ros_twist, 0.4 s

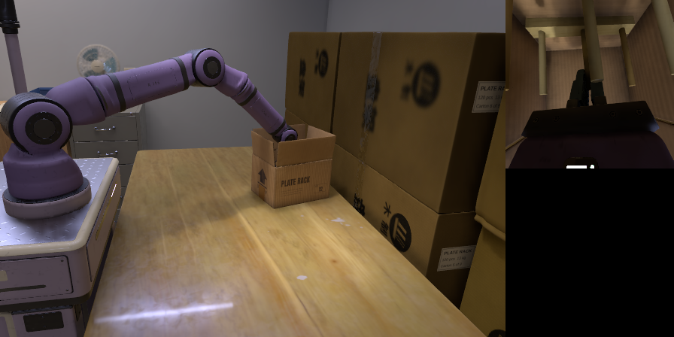R 1030 338 101, 51 26 -82, -45 89 0, 8. Camera 546 -993 605, 19 92 -34, 98 -20 2

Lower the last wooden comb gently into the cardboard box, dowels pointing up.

twist: {linear: {x: 0.001, y: 0.002, z: -0.002}, angular: {x: 0.00, y: 0.00, z: 0.00}}
gripper: {position: 0.024}
